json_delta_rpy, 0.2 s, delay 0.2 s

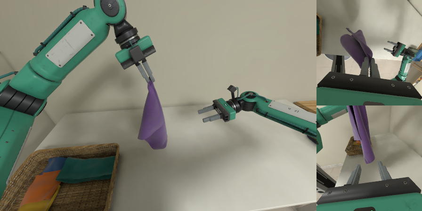R 536 -259 282, 0 94 -34, 100 1 1, 48. L 522 -14 482, -4 -42 -91, 19 -89 41, 5. Base. Head -5 36. Camera 143 -10 645, 80 -7 -59, -9 -100 0

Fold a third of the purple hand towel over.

{"left": {"position": {"x": -2.5, "y": -3.4, "z": -1.6}, "rotation": {"roll": 0.4, "pitch": -2.1, "yaw": -6.6}, "grip": 0.00}}
